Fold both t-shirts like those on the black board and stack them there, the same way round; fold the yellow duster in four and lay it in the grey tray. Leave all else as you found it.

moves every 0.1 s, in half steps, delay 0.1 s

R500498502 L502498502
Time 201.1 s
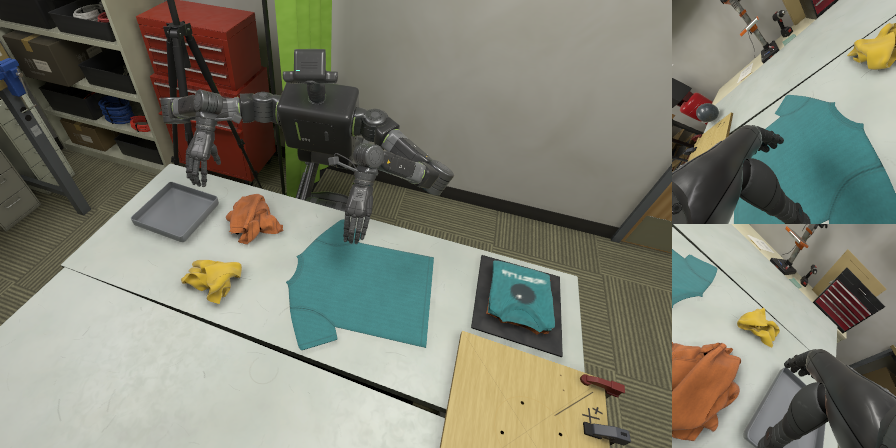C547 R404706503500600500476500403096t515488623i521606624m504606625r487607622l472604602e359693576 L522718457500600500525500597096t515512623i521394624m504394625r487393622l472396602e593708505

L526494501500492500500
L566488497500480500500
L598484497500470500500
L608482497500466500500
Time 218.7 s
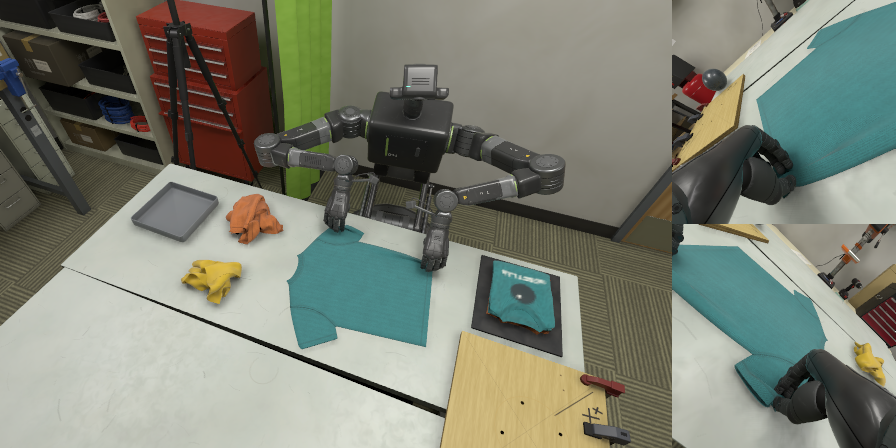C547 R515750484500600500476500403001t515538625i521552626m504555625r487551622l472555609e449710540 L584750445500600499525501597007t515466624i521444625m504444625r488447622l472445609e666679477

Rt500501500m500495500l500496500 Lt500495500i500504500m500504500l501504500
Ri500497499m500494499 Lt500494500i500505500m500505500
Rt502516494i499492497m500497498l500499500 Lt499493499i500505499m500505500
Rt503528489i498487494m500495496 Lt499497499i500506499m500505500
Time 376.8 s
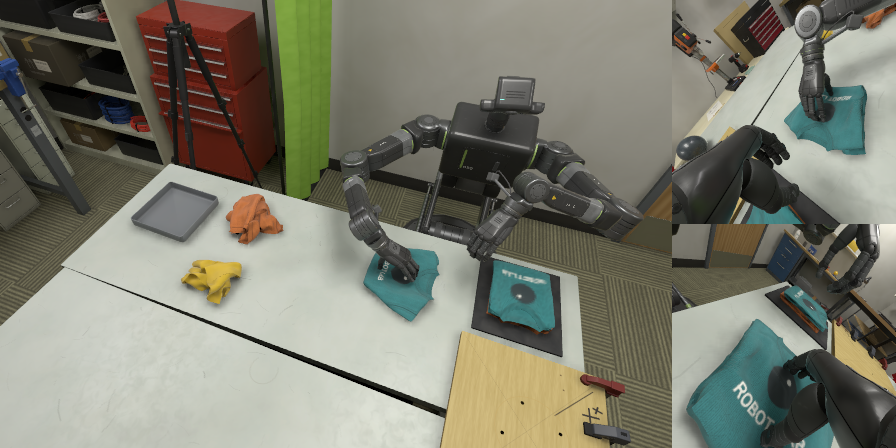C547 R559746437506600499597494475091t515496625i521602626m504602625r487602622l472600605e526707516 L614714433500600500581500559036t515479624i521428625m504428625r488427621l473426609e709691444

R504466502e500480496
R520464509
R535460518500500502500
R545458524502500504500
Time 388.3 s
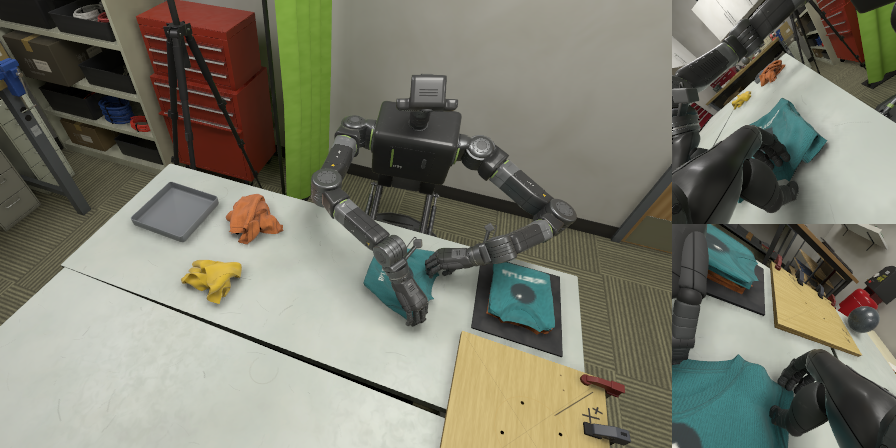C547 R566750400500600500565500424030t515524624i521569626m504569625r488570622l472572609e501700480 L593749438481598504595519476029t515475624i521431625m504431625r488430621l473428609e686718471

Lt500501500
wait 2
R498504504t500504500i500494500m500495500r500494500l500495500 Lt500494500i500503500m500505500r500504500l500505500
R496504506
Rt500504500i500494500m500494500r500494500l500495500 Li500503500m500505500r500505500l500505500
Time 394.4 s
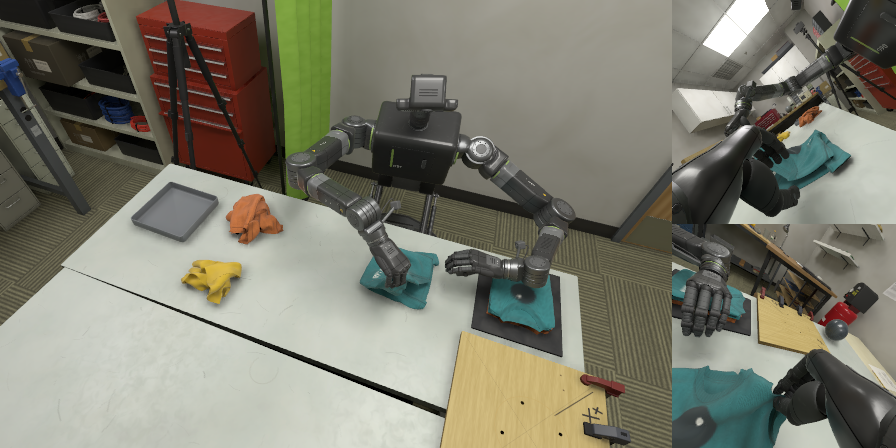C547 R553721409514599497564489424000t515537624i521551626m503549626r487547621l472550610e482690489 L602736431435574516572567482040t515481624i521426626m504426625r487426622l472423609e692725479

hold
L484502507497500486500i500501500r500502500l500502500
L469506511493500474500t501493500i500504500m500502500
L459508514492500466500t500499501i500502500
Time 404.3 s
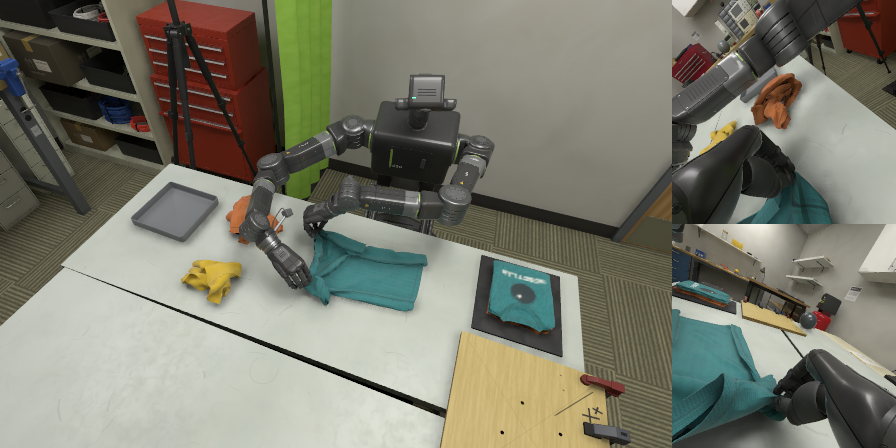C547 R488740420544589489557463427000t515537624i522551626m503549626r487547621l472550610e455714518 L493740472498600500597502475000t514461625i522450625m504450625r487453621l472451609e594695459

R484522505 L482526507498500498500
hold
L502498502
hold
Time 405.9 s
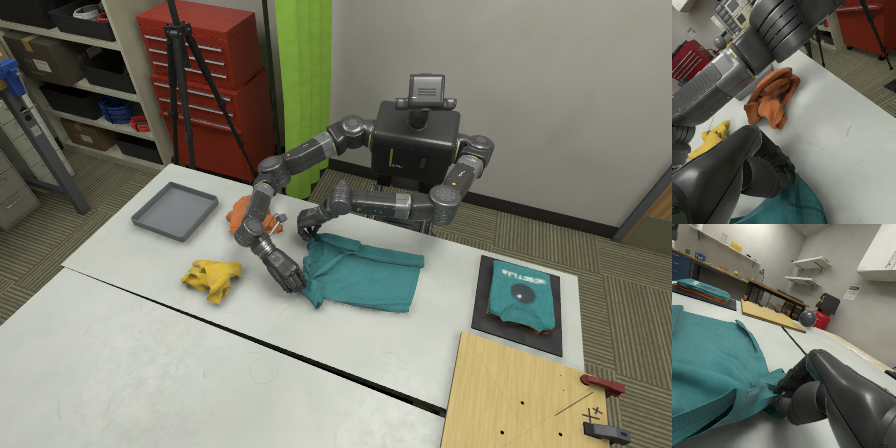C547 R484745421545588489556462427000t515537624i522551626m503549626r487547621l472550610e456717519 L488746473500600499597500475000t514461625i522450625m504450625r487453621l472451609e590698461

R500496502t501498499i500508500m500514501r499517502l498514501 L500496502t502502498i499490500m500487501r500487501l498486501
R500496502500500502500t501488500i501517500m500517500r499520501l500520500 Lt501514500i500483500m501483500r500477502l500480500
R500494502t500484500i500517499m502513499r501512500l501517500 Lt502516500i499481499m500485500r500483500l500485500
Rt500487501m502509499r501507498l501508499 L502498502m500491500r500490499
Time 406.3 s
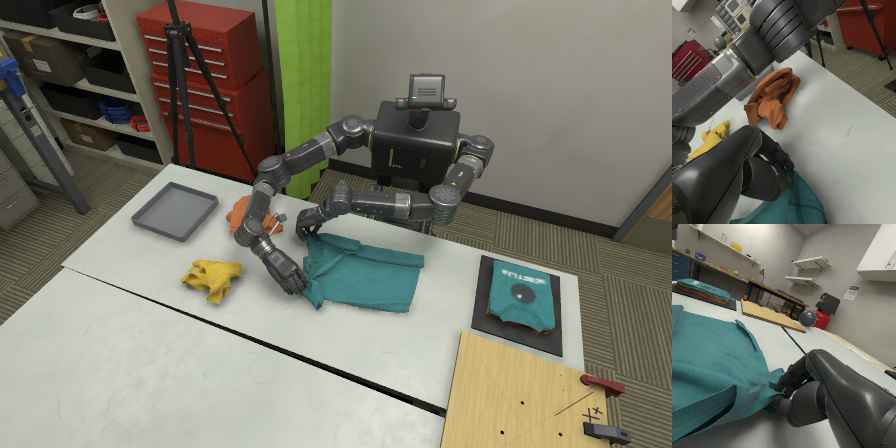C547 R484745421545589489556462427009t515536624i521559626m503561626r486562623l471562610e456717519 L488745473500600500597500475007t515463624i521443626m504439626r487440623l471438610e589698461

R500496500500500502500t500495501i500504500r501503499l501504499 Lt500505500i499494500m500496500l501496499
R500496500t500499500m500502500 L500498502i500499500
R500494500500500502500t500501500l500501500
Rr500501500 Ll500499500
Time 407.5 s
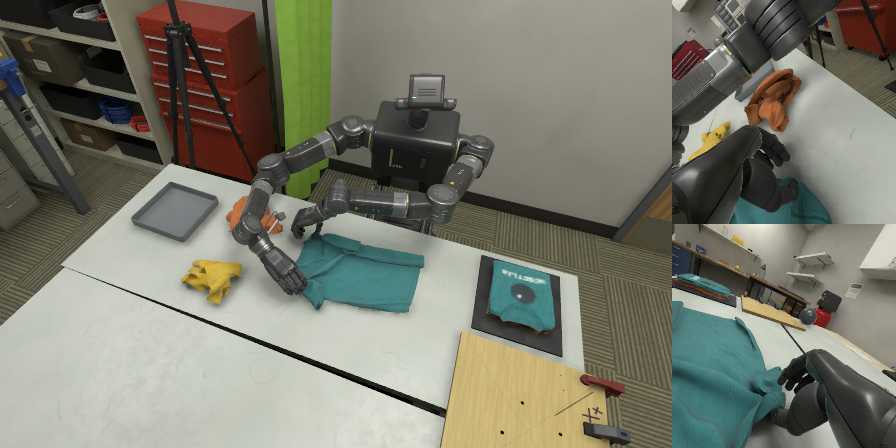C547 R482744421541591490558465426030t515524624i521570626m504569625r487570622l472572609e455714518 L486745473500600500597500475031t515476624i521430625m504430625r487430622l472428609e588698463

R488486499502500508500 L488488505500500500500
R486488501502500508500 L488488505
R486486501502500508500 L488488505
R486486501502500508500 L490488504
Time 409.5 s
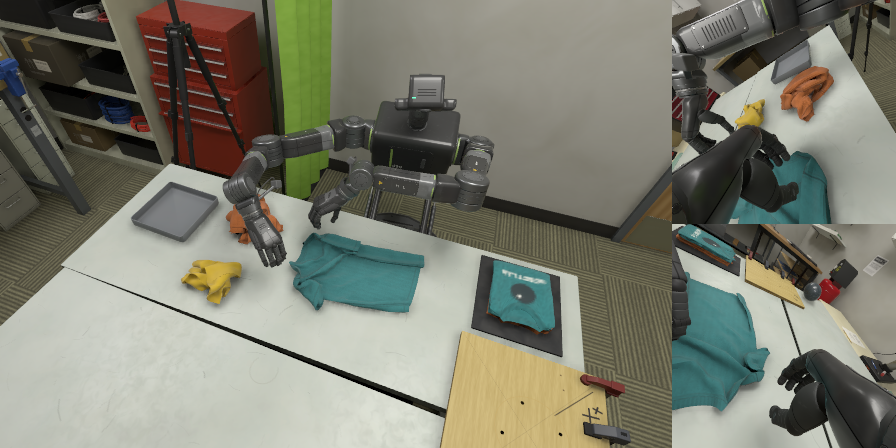C547 R465722430507600498560495420030t515524624i521570626m504569625r487570622l472572609e451696523 L503725468500600500599500512031t515476624i521430625m504430625r487430622l472428609e605678457

R491490524500510502500 L587490474500466500500
R491490526502510504500 L589490474500466498500
R491492526502512502500 L589490476500466498500
R491492524502512502500 L589490474500466498500
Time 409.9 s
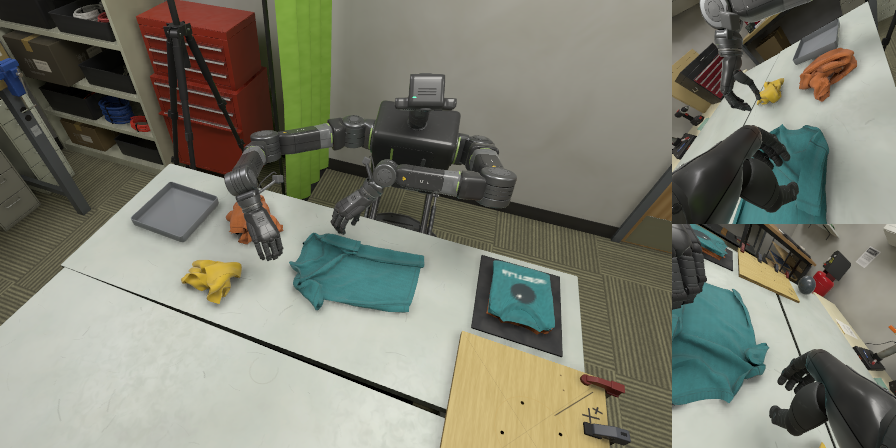C547 R463721435505600498554496416030t515524624i521570626m504569625r487570622l472572609e449696529 L520723463499600500594501535031t515476624i521430625m504430625r487430622l472428609e621672454

R489492523500512502500 L587488474500466500500e568480505
R491492524500510504500 L589490474500466500500e572482508
R491492526502510504500 L587488476500466500500e570484511
R491490524502510502500 L587490476500466498500e565486513
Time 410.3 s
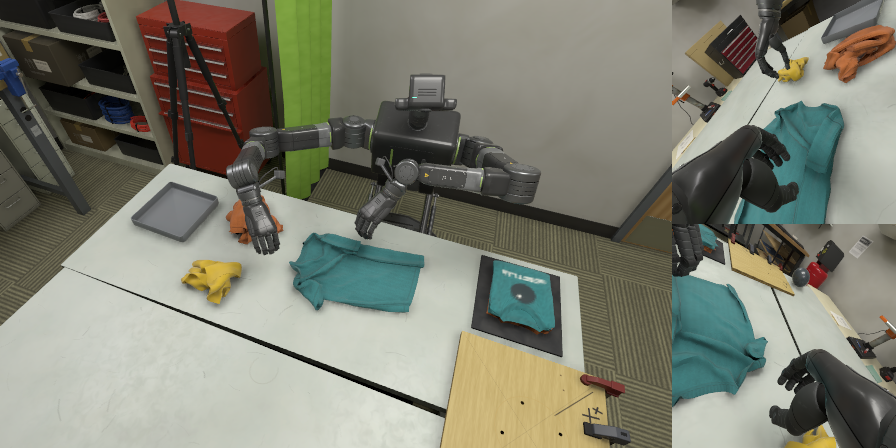C547 R460720440503600498547497412030t515524624i521570626m504569625r487570622l472572609e447696534 L537721457499600500583501556031t515476624i521430625m504430625r487430622l472428609e636669455

R491492526502512502500 L587490474500466498500
R491492524500512502500 L587488474500468498500
R491490526502512504500 L589488474500468500500
R493490524502510502500 L583490476500468500500
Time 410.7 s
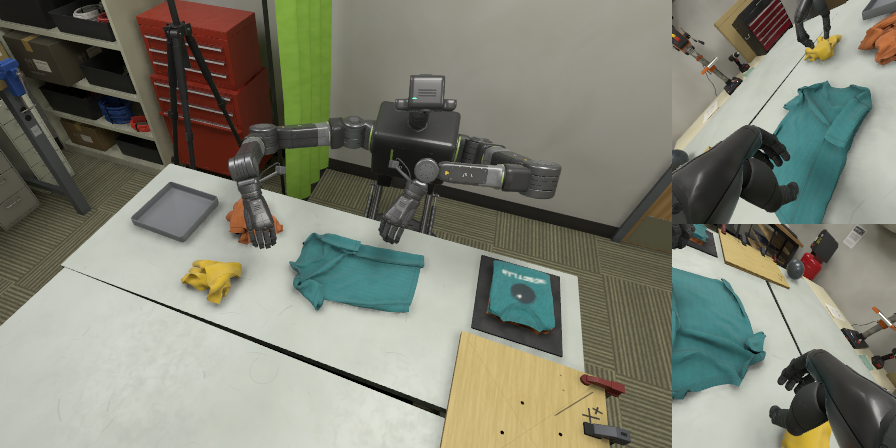C547 R458719444501600499540499408030t515524624i521570626m504569625r487570622l472572609e445696539 L554720452500600500568500573031t515476624i521430625m504430625r487430622l472428609e650667457

R495492516 L555494485500478498500
R498496506500502500500 L524498495e512494507
hold
hold
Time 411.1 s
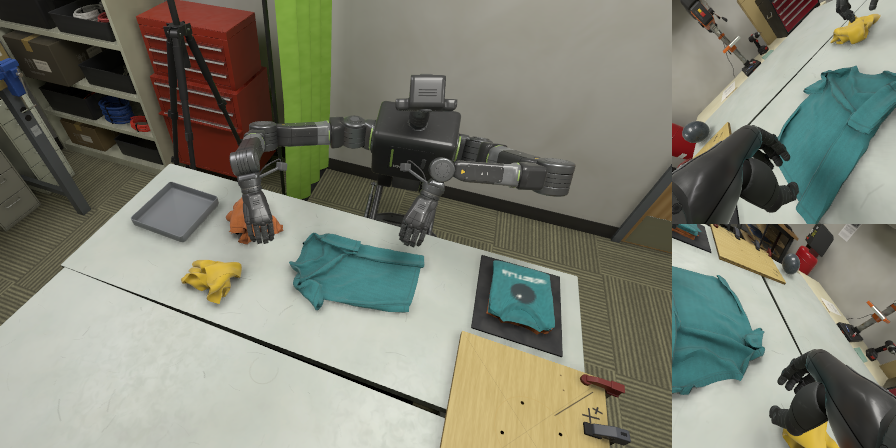C547 R457718447500600500536500407030t515524624i521570626m504569625r487570622l472572609e445695542 L566719448500600500556500583031t515476624i521430625m504430625r487430622l472428609e659667460

R504498502
R516504503500504502500 L494504490
R536516504500510502500 L479520469500504500500
R554528505500514500500 L466534450
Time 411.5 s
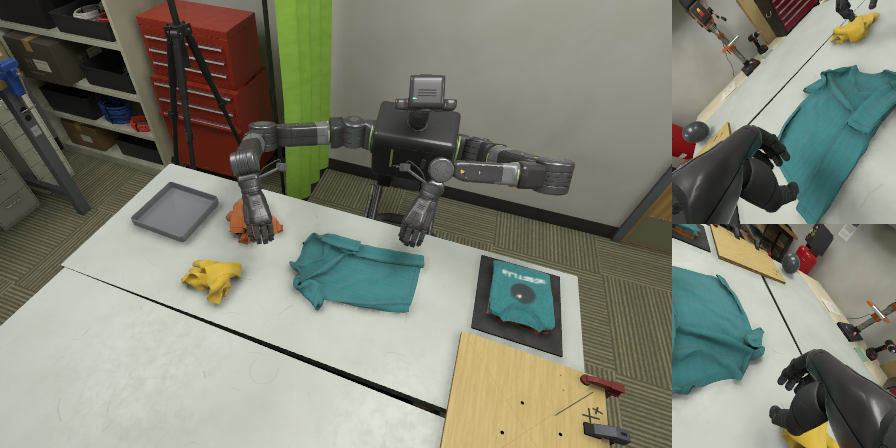C547 R457719447500600500535500406030t515524624i521570626m504569625r487570622l472572609e445696542 L565719448501600500556500583031t515476624i521430625m504430625r487430622l472428609e658667460

R560534505500514500500 L463540442500506502500
R562534505500514500500e500502508 L461540442500506502500e463528476
R562532507500514500500 L463538444e461528480
R562530507500516500500 L463538444498504500500e461526482
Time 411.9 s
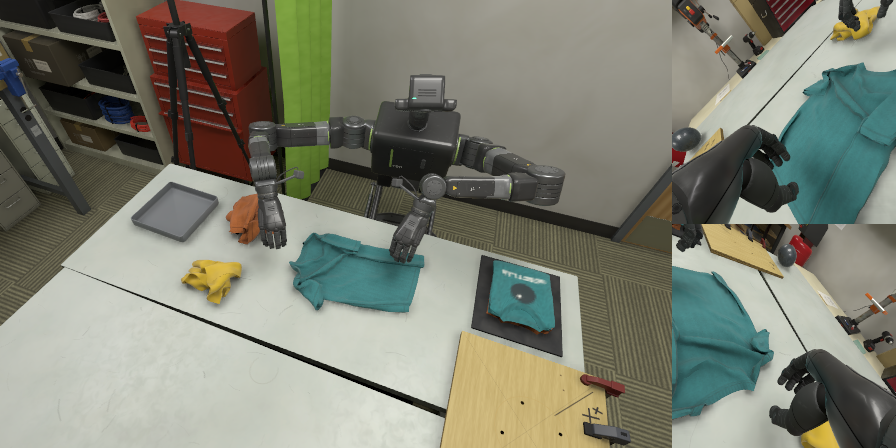C547 R468725448500600500526500403030t515524624i521570626m504569625r487570622l472572609e444697544 L557727437500600500559499581031t515476624i521430625m504430625r487430622l472428609e652672456

R560534507500516500500 L463540442498506502500e461532482
R560532505498516500500 L463538442498506502500
R562536507500514500500 L463540442500504502500
R552532505500512500500 L468534456500504500500
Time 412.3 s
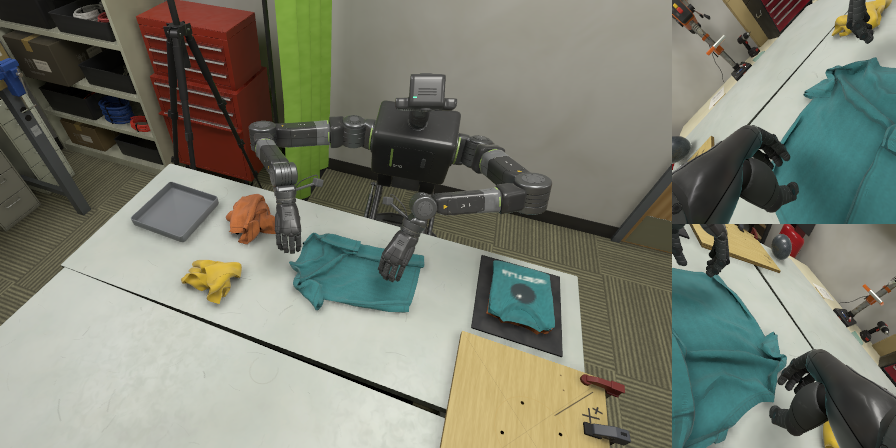C547 R479732449500600500515500401030t515524624i521570626m504569625r487570622l472572609e444698544 L550735426501600500562500579031t515476624i521430625m504430625r487430622l472428609e644677452

R530526503 L485528477
R514526503 L496522496
R506524502 L502520502498500502500
R506526502 L502520502
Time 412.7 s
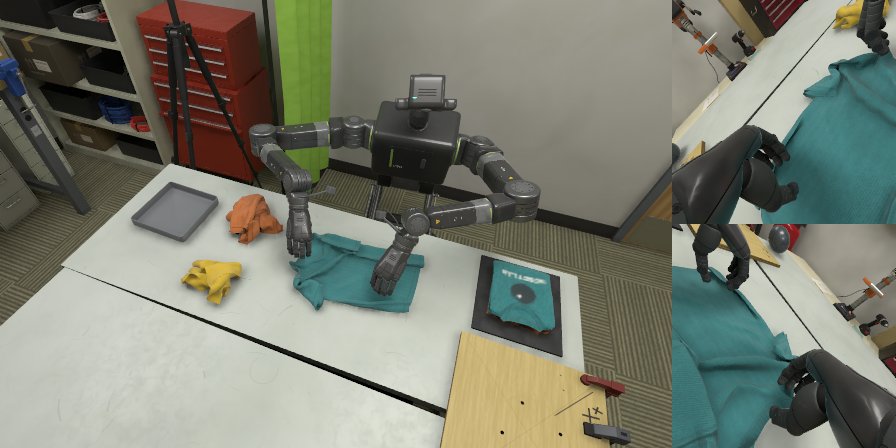C547 R486738449500600500510500400030t515524624i521570626m504569625r487570622l472572609e445699542 L545741420501600500563499577031t515476624i521430625m504430625r487430622l472428609e639682451

R506528502 L504522500
R506528502 L502522500
R506526502 L502522502e496508498
R506526502e500504498 L502522504
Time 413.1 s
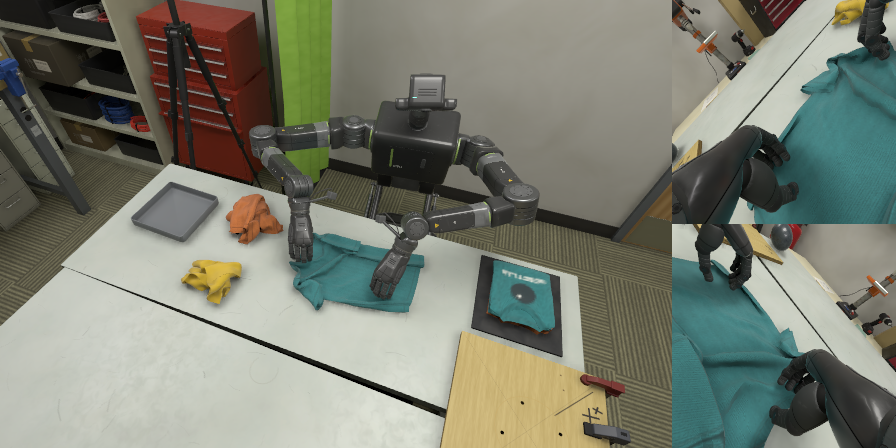C547 R487744449500600500510500401030t515524624i521570626m504569625r487570622l472572609e445701542 L545745420500600500563500577031t515476624i521430625m504430625r487430622l472428609e639685450

R506526502 L502520502
R504520502 L502516502
hold
Lt500499500
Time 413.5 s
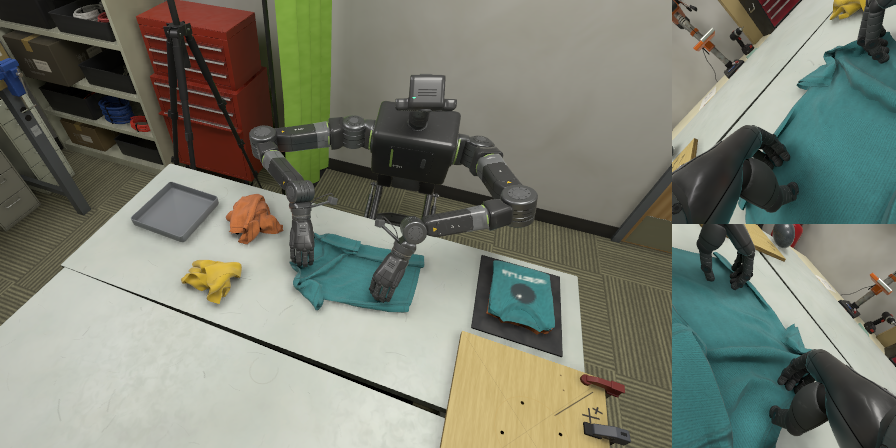C547 R488750449500600500510500401030t515524624i521570626m504569625r487570622l472572609e445702542 L545750420500600500563500577031t515476624i521431625m504431625r487430622l472428609e639686450

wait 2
Li500500501
hold
R496498508
R491498516500502500500i500499499
R487498521
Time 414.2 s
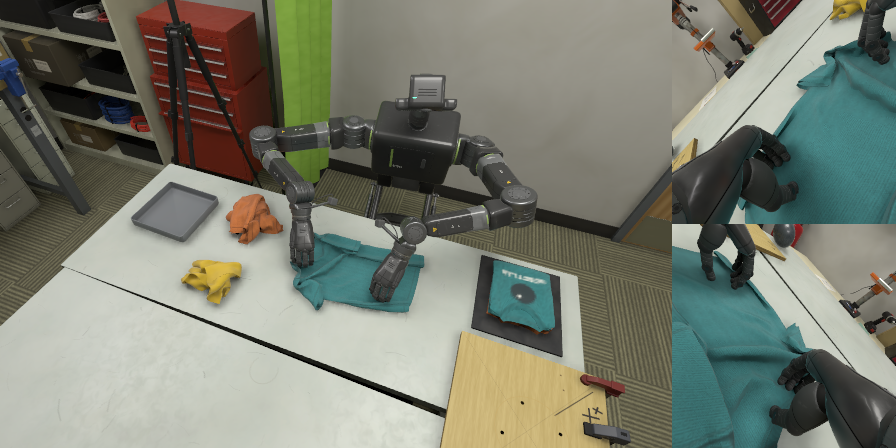C547 R487750450500600500510500401030t515524624i521570626m504569625r487570622l472572609e445702542 L545750420500600500563500577030t515476624i521431626m504431625r487430622l472428609e638687450

R487498521 L504502502
R485498521500502500500
R487498519i500501501 Li500499500
R487498521
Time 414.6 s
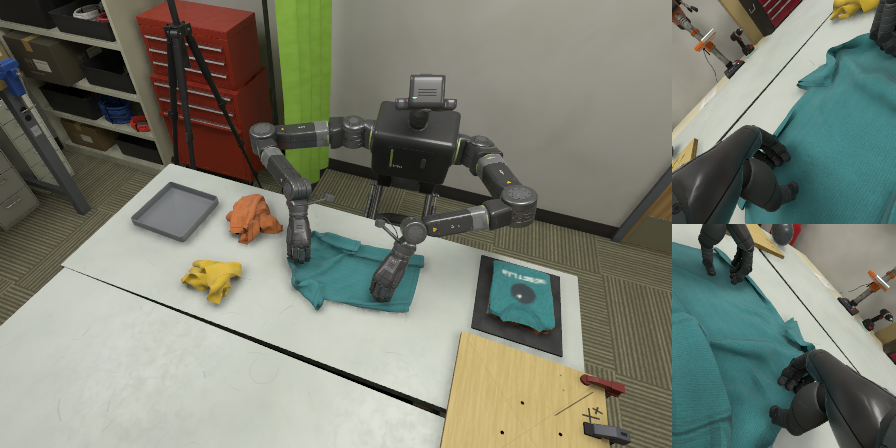C547 R484750454500600500509500400029t515524624i521569625m504569625r487570622l472572609e444702547 L545750420500600500563500577030t515476624i521431626m504431625r487430622l472428609e639687450

R487498521500502500500
R485498521 Li500500499
R485498519i500499500
R487498521
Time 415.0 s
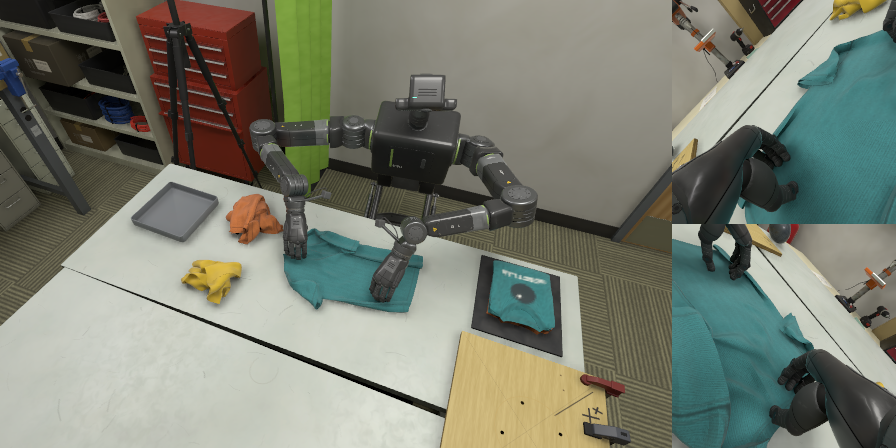C547 R481750458500600500507500400030t515524624i521570626m504569625r487570622l472572609e443702552 L545750420500600500563500577030t515475624i521431625m504431625r487430622l472428609e639687450

R487498519500502500500
R491498514i499498499
Lt500501500i500500501
R502498502
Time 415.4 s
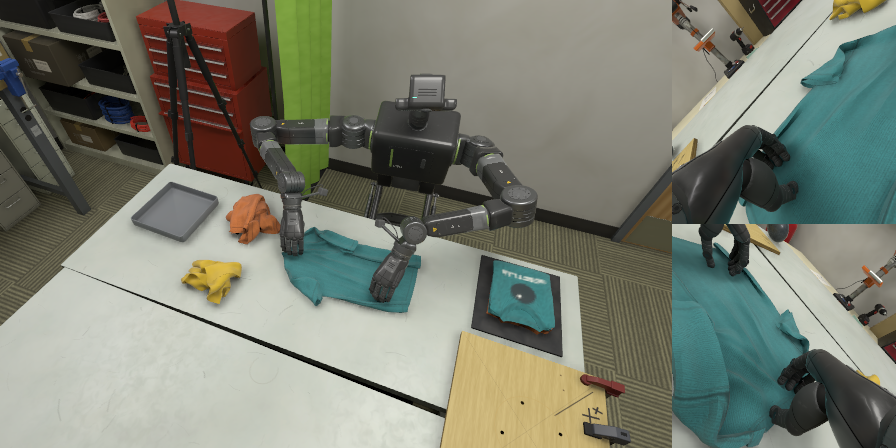C547 R479750461500600500506500400030t515524624i521570626m504569625r487570622l472572609e443702557 L545750420500600500563500577029t515475624i521431625m504431625r487430622l472428609e639687450

Rm500500501
Li500499500
R502494502 L502496500m499500501
R502486502 L502488500
R502478500i501501500 L502480500
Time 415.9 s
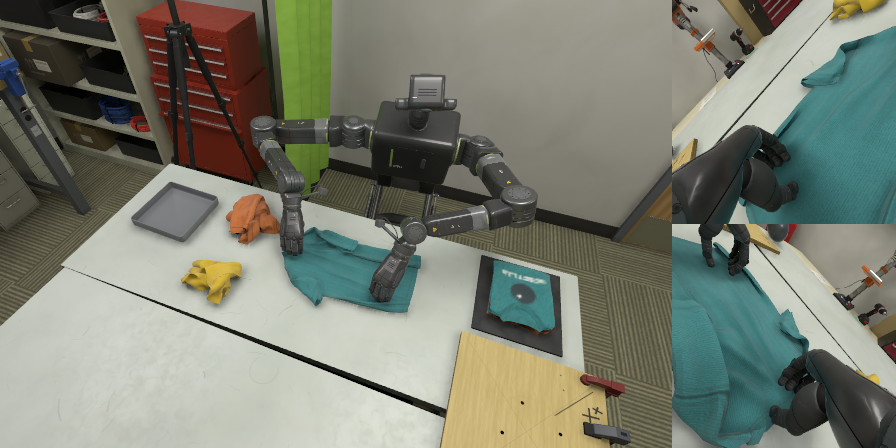C547 R479750461500600500506500400029t515524624i520569625m504569626r487570622l472572609e443702557 L545750420500600500563500577030t515476624i521431625m504431625r487430622l472428609e639687450

R502472500 L502474502
R502472502 L504474502m501500499
R502474502 L502474502
R494466508500498500500 L512468507
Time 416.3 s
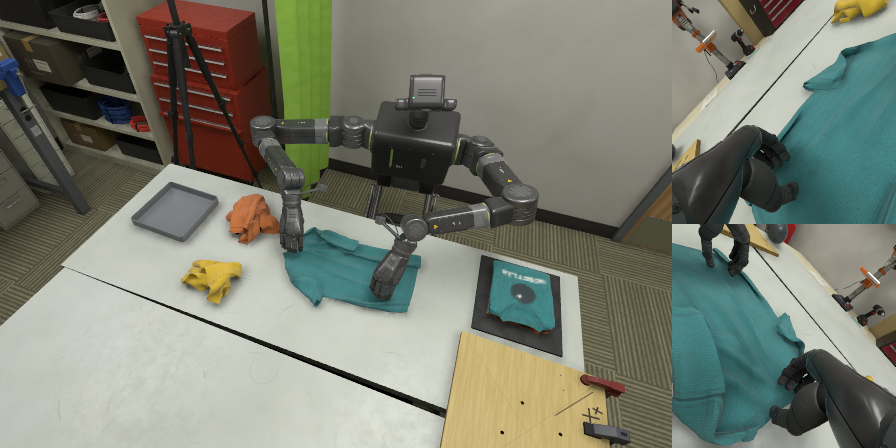C547 R479746461500600500506500400030t515524624i521569625m504569626r487570622l472572609e443701557 L545746420500600500563500577030t515476624i521430625m503431626r487430622l472428609e639685450

R479452519500494500500 L531458516
R466438530500492500500 L549450524e547466514
R462432534500492500500 L557446529i500501500e551468517
R462434534500492500500 L555446529e551470519
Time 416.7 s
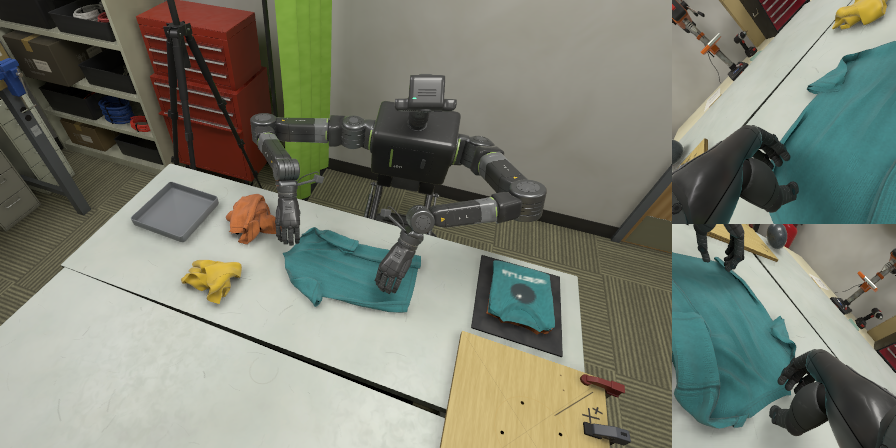C547 R475738464500600500509500400030t515524624i521569625m504569626r487570622l472572609e443699561 L550739422500600500563500577031t515476624i521430625m504431625r487430622l472428609e645681452

R462436532500490500500 L555450527
R462436530500490500500 L553448527
R462434532500490502500 L553448527
R473448527 L543458522
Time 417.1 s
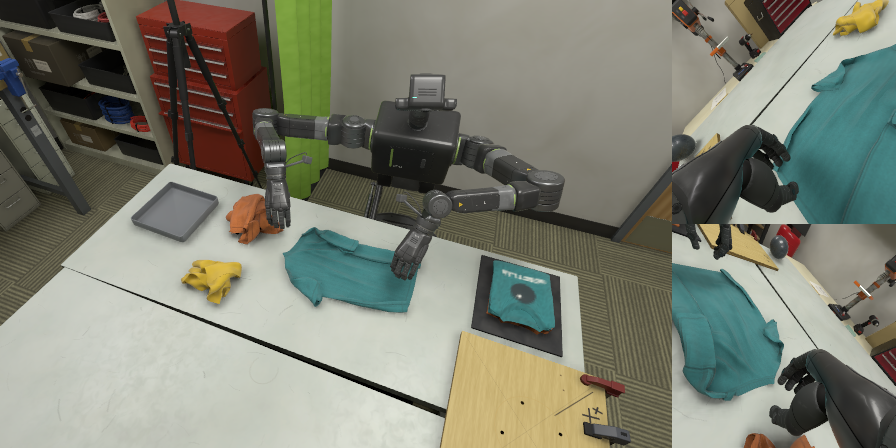C547 R467725471500600499516499401030t515524624i521569625m504569626r487570622l472572609e444698567 L561729427500600500563500577030t515476624i521431625m504431625r487430622l472428609e656675456

R485470515502496500500 L523476513
hold
R502498500
hold
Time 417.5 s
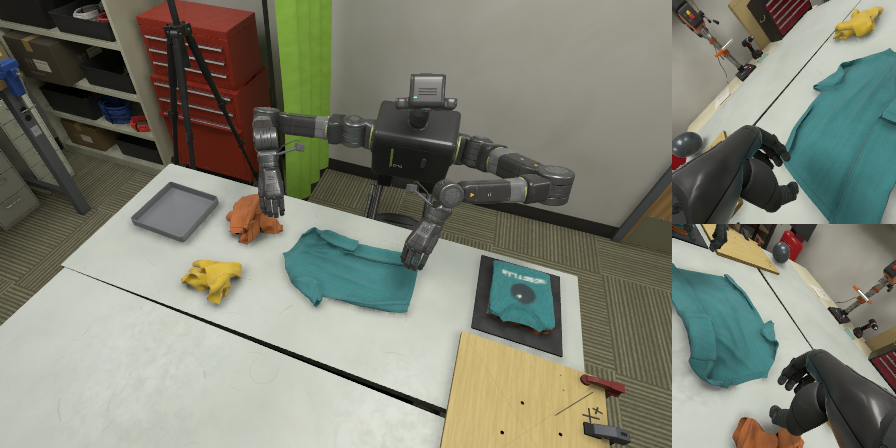C547 R463718474500600500519500402030t515524624i521569625m504569626r487570622l472572609e444697569 L566723430500600500563500577030t515476624i521431625m504431625r487430622l472428609e661674458

R510498500500502502500 L504498502
R536506492500508502500
R569516481502516500500
R591522476504520500500
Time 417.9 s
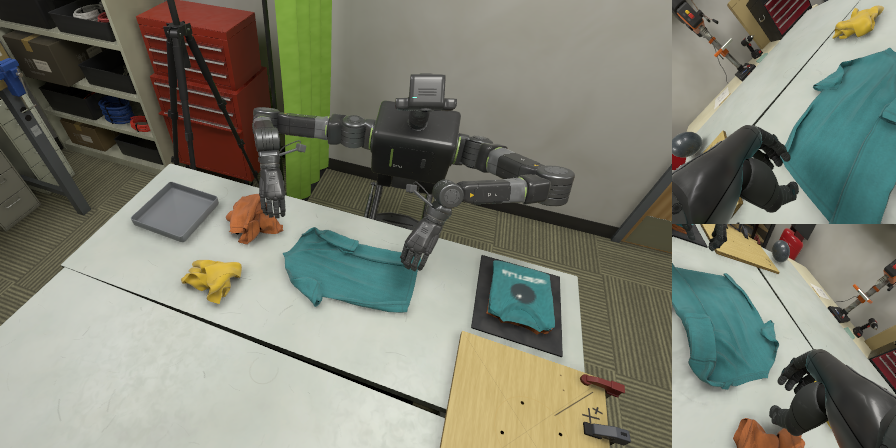C547 R465719474500600500517500401030t515524624i521569625m504569626r487570622l472572609e444697568 L566723430500600500563500577030t515476624i521431625m504431625r487430622l472428609e661674458

R597524477504522500500e499490434
R595522477504522500500e502488428
R593522477504522500500e506488416
R595524477504522498500e511490408
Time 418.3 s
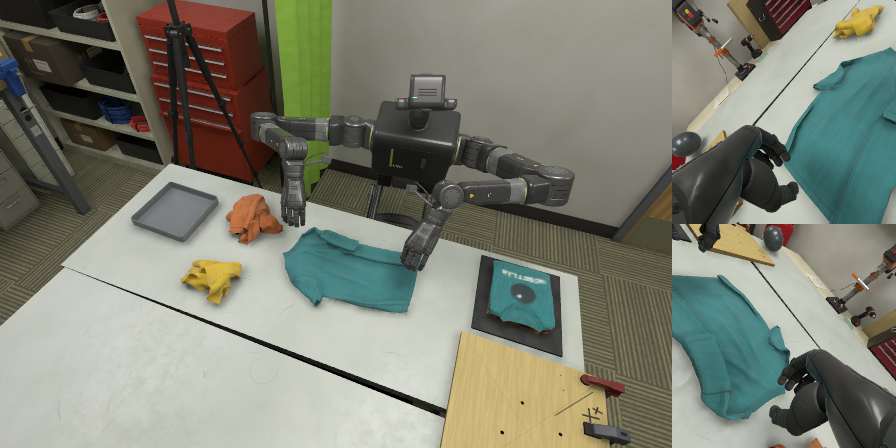C547 R483724468500600503503503400030t515524624i521569625m504569626r487570622l472572609e443696557 L566724430500600500563500577030t515476624i521431625m504431625r487430622l472428609e661674458

R595524477504522500500
R595522477504522500500
R595522477504520500500
R593524477504520500500
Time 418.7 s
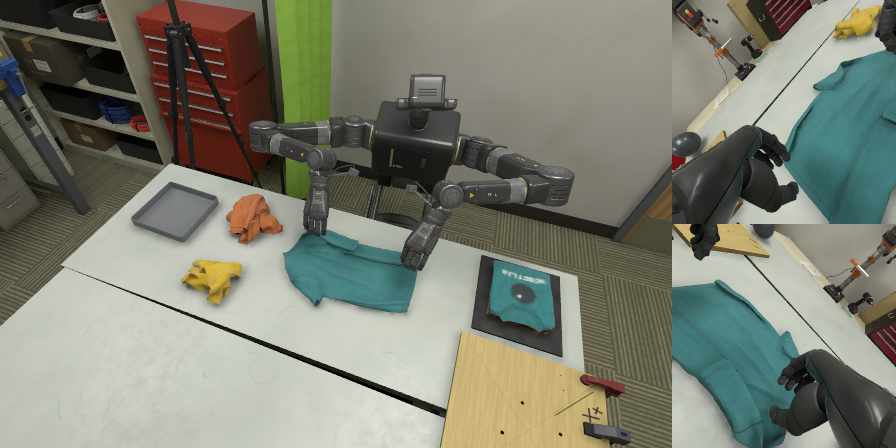C547 R501729463501600506488506401030t515524624i521569625m504569626r487570622l472572609e446694537 L566724430500600500563500577030t515476624i521431625m504431625r487430622l472428609e661674458

R589524478504520500500
R563522485502514500500
R532524496e516504469
R512524501e504506490
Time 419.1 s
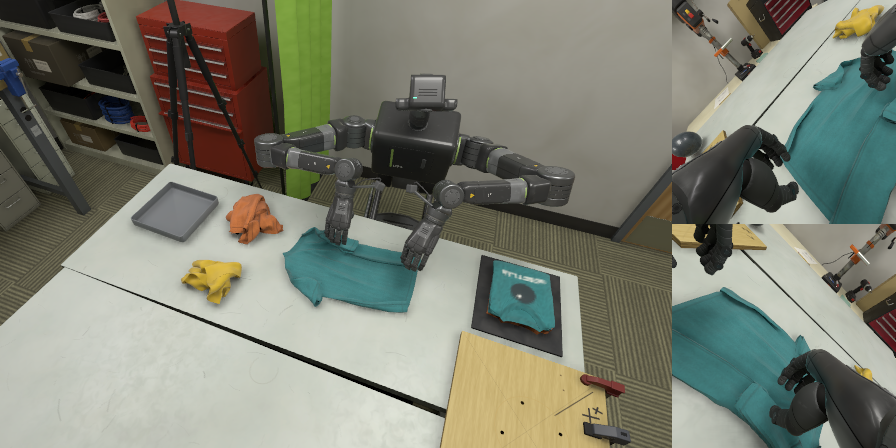C547 R518734459502600509476509403030t515524624i521569625m504569626r487570622l472572609e454694518 L566724430500600500563500577030t515476624i521431625m504431625r487430622l472428609e661674458

R508524500
R510526498
R510526498
R510526500
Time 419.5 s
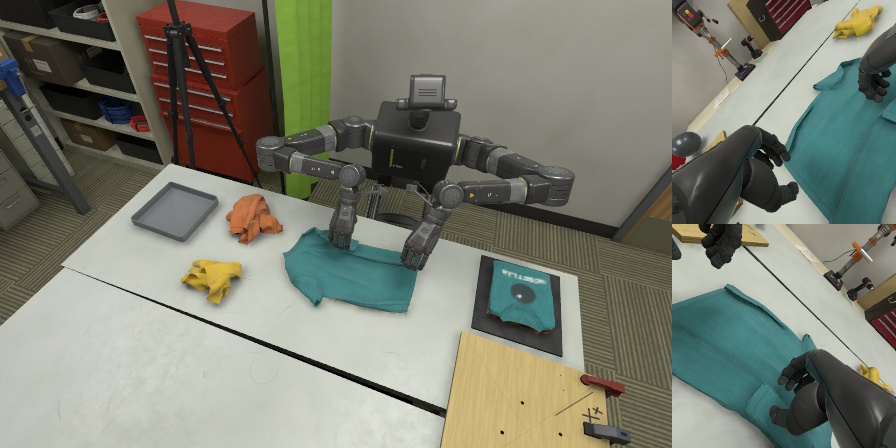C547 R520739458502600508475509403030t515524624i521569625m504569626r487570622l472572609e455695516 L566724430500600500563500577030t515476624i521431625m504431625r487430622l472428609e661674458

R510522500
R506514500
hold
hold
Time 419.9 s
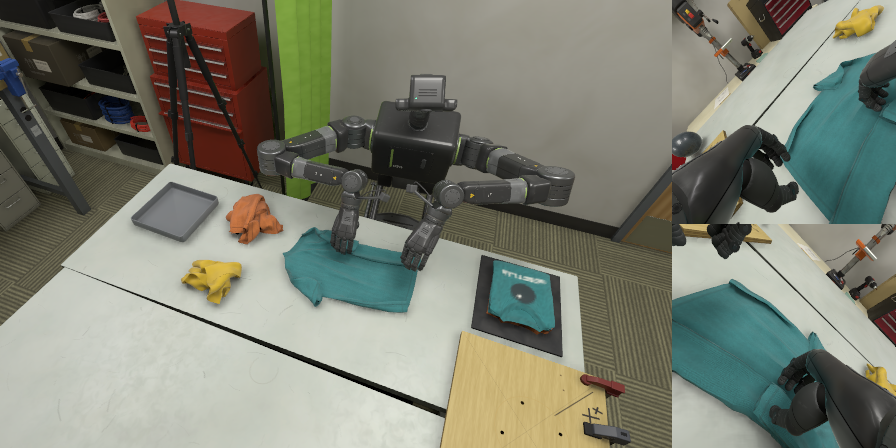C547 R521744458502600509476509403030t515524624i521569625m504569626r487570622l472572609e456698514 L566724430500600500563500577030t515476624i521431625m504431625r487430622l472428609e661674458

hold
R502498504t500505500i500497501m500494500r500495500l500495500
hold
R502498506t500505500i500496500m500494499r500494500l500495500
R502498506t500505500i500493500m500494500r500494500l500494500
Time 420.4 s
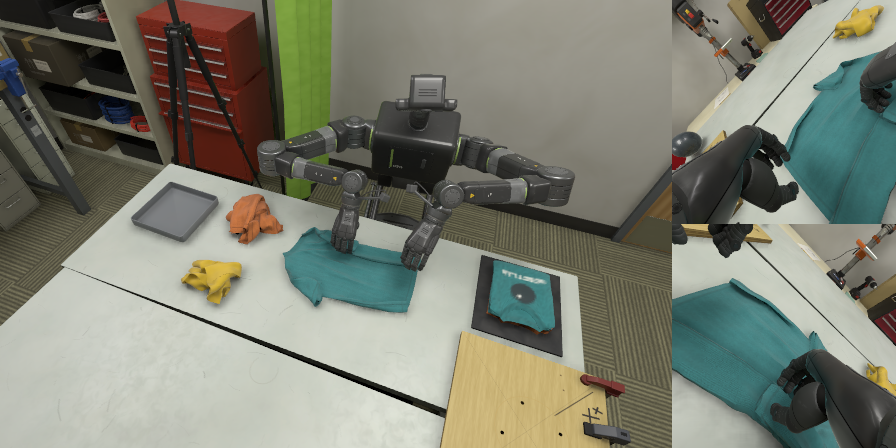C547 R522744458502600508476509403022t515528624i521567626m504564626r487566622l472567609e456698514 L566724430500600500563500577030t515476624i521431625m504431625r487430622l472428609e661674458

R502498508t500504500m500494500r500494500l500494500
R502498508t500504500i500494500m500495500r500494500l500494500
R502498508t500505500i500493500m500494500r500494500l501494500
R504498506i500494500m500494500r500494500l501494500
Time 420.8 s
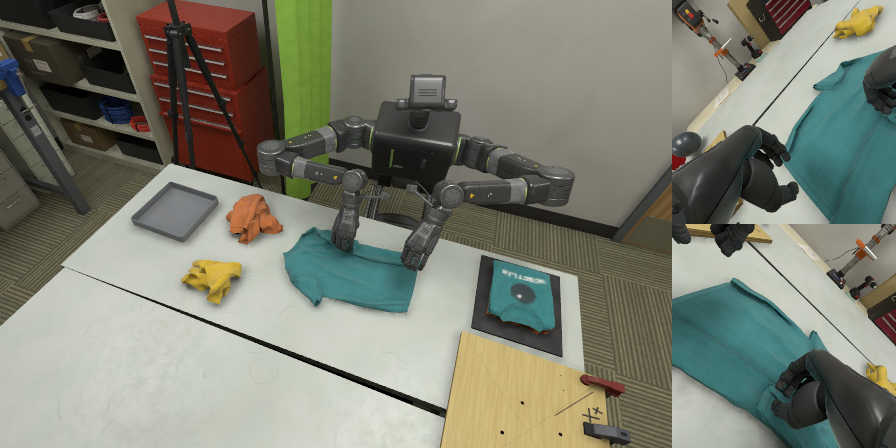C547 R522744460502600508476509403010t515533624i521560626m504557626r487558622l472560609e456698515 L566724430500600500563500577030t515476624i521431625m504431625r487430622l472428609e661674458

R504498506t500505500i500493500m500494500r500494500l500494500
R502498506t500505500i500493499m500494499r500494500l500494500
Rt500505500i500493499m500494500r500494500l500494500
R500498504t500505500i499494499r500495499
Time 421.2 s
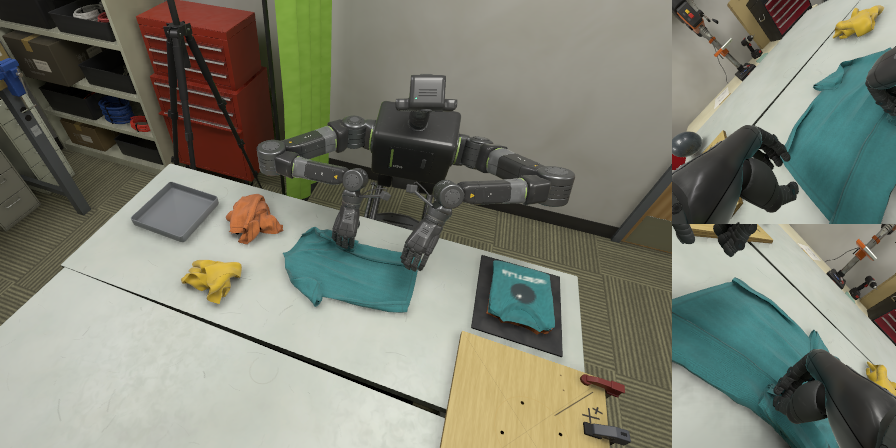C547 R522744460502600508476509403000t515539625i522552626m504550625r487551622l472553610e456698515 L566724430500600500563500577030t515476624i521431625m504431625r487430622l472428609e661674458

R502498502t500507500m500497500
Rt500508499
Rt501510496i500495498m500497498
Rt502523491i499488495m500495496
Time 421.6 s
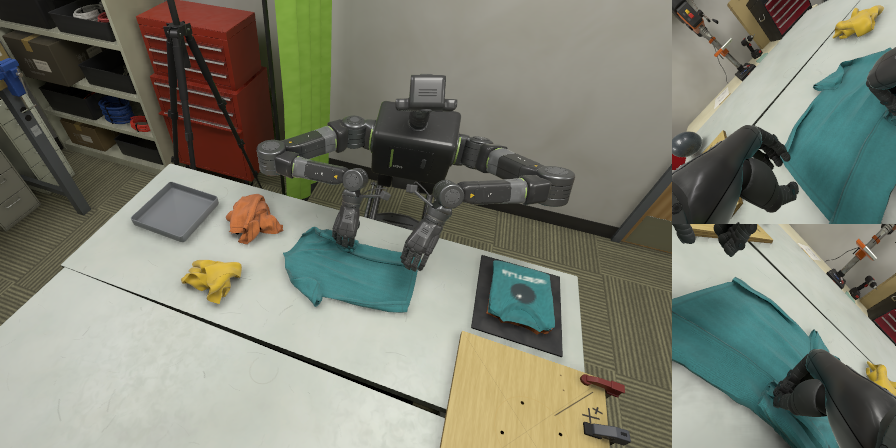C547 R522744461502600508476509403000t514540626i521548625m504547626r487547621l472549610e456698515 L566724430500600500563500577030t515476624i521431625m504431625r487430622l472428609e661674458

Rt504533485i498484492m501492495
Rt505536484i497483492m501492496
Ri497484492
hold
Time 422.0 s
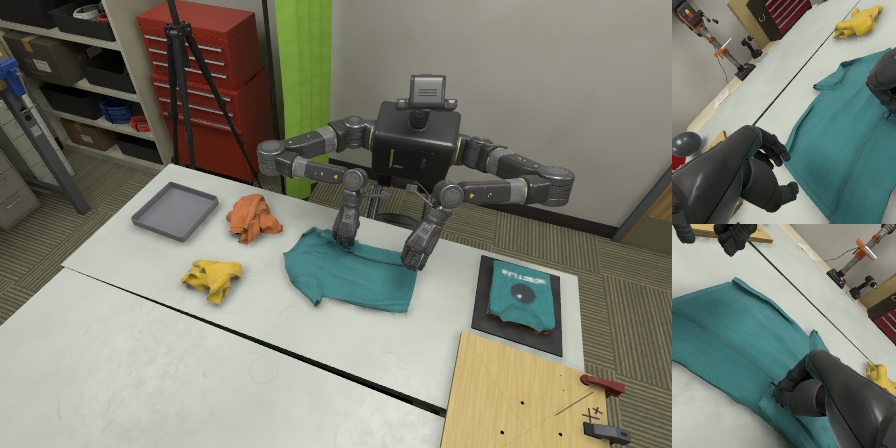C547 R522744461502600508475509403000t513545624i522548625m504548626r487547621l472549610e456698515 L566724430500600500563500577030t515476624i521431625m504431625r487430622l472428609e661674458

Rm502491494
R496494500500504500500
R490484498500508500500
R484476493500514500500
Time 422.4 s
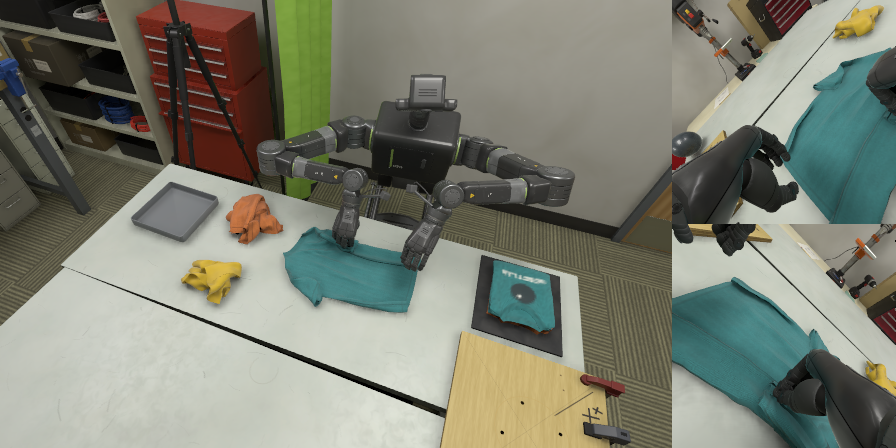C547 R522744460502600509474509404000t512547624i522549625m502547625r487547621l472549610e456698515 L566724430500600500563500577030t515476624i521431625m504431625r487430622l472428609e661674458

R482472493500516500500
R482474493500516500500m503491495
R482472491500514500500
R482472491500514500500m501490495e500482502
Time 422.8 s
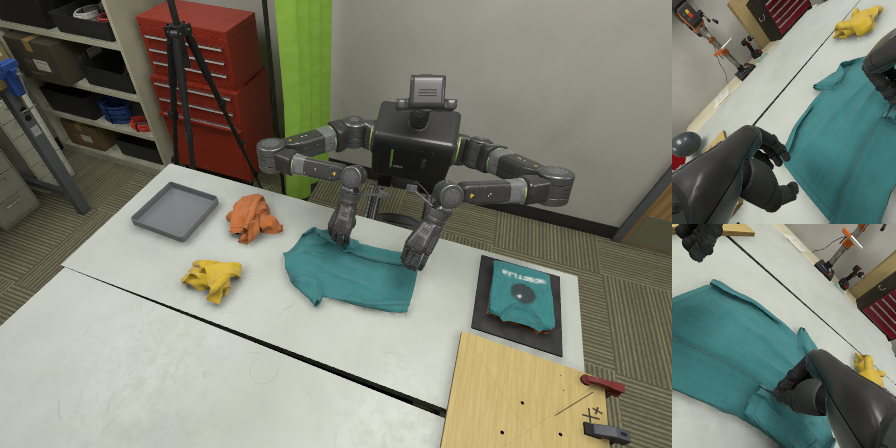C547 R518739459503600508464509407000t514547624i522549625m506549626r487547621l472549610e455696515 L566724430500600500563500577030t515476624i521431625m504431625r487430622l472428609e661674458

R482472493500516500500t500497500i499500500m496502499r500504500l500503500
R484478495500514500500
hold
Rt502504498i499497498m500499499
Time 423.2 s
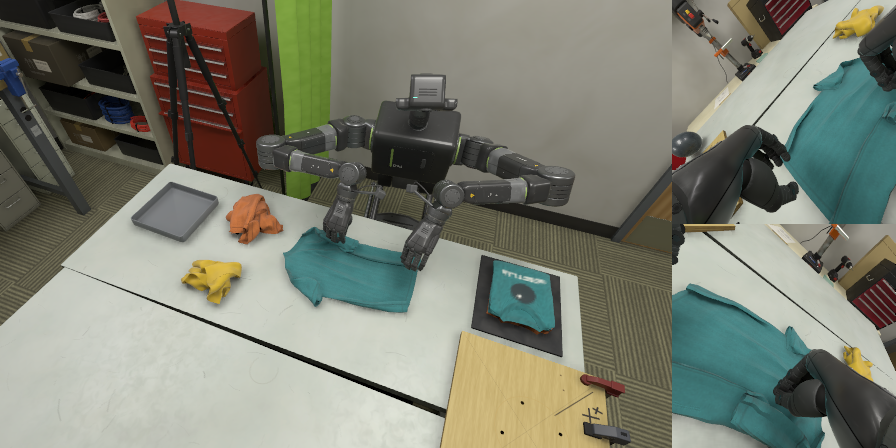C547 R515735457504600508456509411000t514543625i521551626m504550625r487550621l472552609e456693516 L566724430500600500563500577030t515476624i521431625m504431625r487430622l472428609e661674458

Rt502507497i499496498
Rt502505499i500497499
Rt502503499i500498500m500499500
R504500502500498500500t502502499i500499499m501500500r500501501l500502500
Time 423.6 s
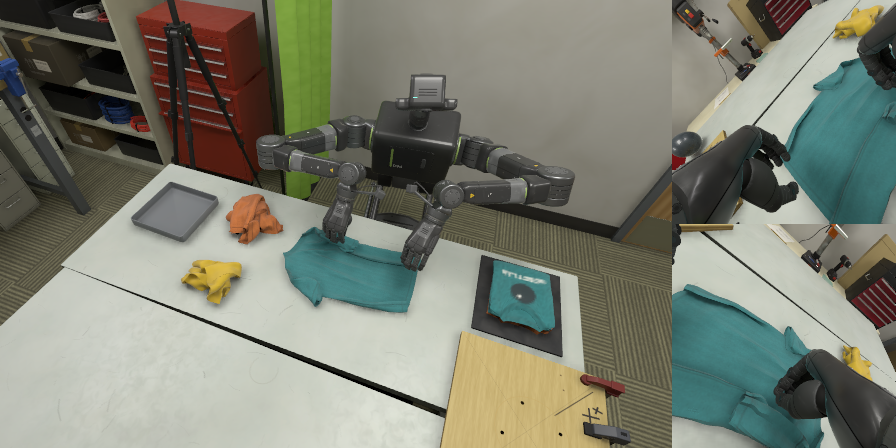C547 R515735457504600508456509411000t513544624i521551626m504550625r487551621l472552610e456693516 L566724430500600500563500577030t515476624i521431625m504431625r487430622l472428609e661674458

R508502504500494500500t501493500i500507501m500508501r500508501l498508501
R512504505500490500500t501482501i501517501m500516501r500514501l499517500
R512504505500488500500t502482500i501521501m500519501r500517500l500519500
R512506505500488500500t500483500i500518499m500511499r501511499l501512499
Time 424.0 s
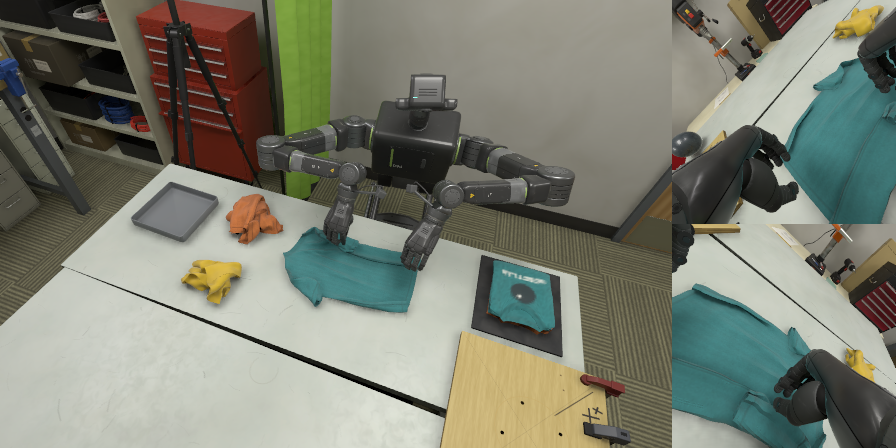C547 R516735457504600508460509409013t514533625i522560628m504562626r487561622l471564610e456693515 L566724430500600500563500577030t515476624i521431625m504431625r487430622l472428609e661674458

R512506505500488500500t500490499i499510498m500509499r500509499l501508499
R514506505502486500500t500495500r500506500
R514504505502488500500i499501499
R514504505502488500500m500501500
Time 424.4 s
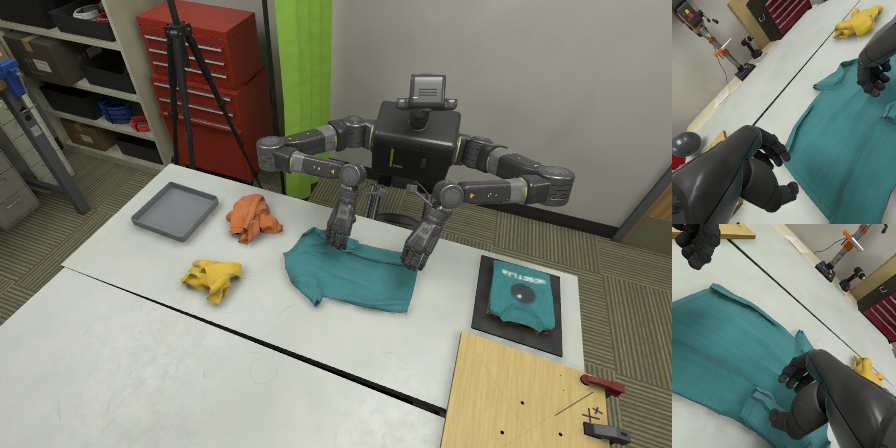C547 R518737458503600510468510406038t515520624i521574625m504573625r487573622l472575609e455694515 L566724430500600500563500577030t515476624i521431625m504431625r487430622l472428609e661674458

R512506505500488500500
R512508505500488498500
R506512504
R504514502500498500500
